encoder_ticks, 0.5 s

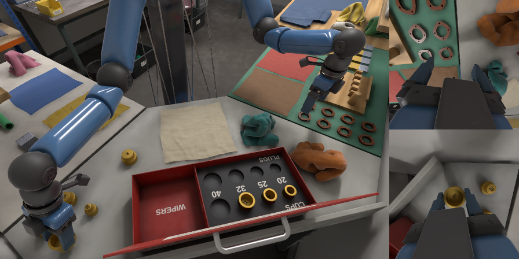R joints 54 42 58 -3 -79 7, 467 -759 61, 17 -31 -93, -87 -48 0, 50. L joints -12 39 74 0 -113 12, 630 100 105, 0 0 -100, 0 -100 0, 94. Torso joints 615. Base. Camera 782 -570 625, -50 40 -77, 64 77 -2
2658,2520,2713,2016,1147,2132,50,1913,2487,2895,2048,761,2183,94,615,0,0,2048

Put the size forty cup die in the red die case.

2590,2460,2973,1975,941,2229,40,1913,2487,2896,2048,761,2183,94,615,0,0,2048
